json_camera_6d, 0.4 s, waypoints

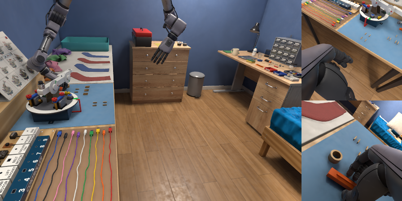R -625 -82 1282, -2 88 48, 96 -12 27, 28, tips 15 25 124, 22 68 125, 5 69 125, -11 40 66, -27 37 60. L 43 -296 1217, -40 48 78, 41 -67 62, 96, tips 15 12 123, 26 -105 124, 5 -106 125, -16 -106 122, -40 -102 103. Base. Camera 568, 5 -89 -46
{"right": {"position": [-0.625, -0.082, 1.282], "rotation": [-0.295, -0.461, 0.837, 0.955, -0.124, 0.269], "gripper": 0.028, "thumb": [0.015, 0.025, 0.124], "index": [0.022, 0.068, 0.125], "middle": [0.005, 0.069, 0.125], "ring": [-0.011, 0.040, 0.066], "little": [-0.027, 0.037, 0.060]}, "left": {"position": [0.043, -0.296, 1.217], "rotation": [-0.819, -0.569, -0.066, 0.413, -0.666, 0.621], "gripper": 0.096, "thumb": [0.015, 0.012, 0.123], "index": [0.026, -0.105, 0.124], "middle": [0.005, -0.106, 0.125], "ring": [-0.016, -0.106, 0.122], "little": [-0.040, -0.102, 0.103]}, "base": [0.000, 0.000, 0.000]}

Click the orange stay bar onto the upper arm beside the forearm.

{"right": {"position": [-0.625, -0.082, 1.282], "rotation": [-0.286, -0.459, 0.841, 0.958, -0.123, 0.259], "gripper": 0.019, "thumb": [0.015, 0.030, 0.124], "index": [0.021, 0.063, 0.125], "middle": [0.005, 0.064, 0.125], "ring": [-0.011, 0.040, 0.065], "little": [-0.027, 0.038, 0.059]}, "left": {"position": [0.042, -0.296, 1.217], "rotation": [-0.820, -0.567, -0.070, 0.409, -0.668, 0.622], "gripper": 0.096, "thumb": [0.015, 0.012, 0.123], "index": [0.026, -0.105, 0.124], "middle": [0.005, -0.106, 0.125], "ring": [-0.016, -0.106, 0.122], "little": [-0.040, -0.102, 0.103]}, "base": [0.000, 0.000, 0.000]}
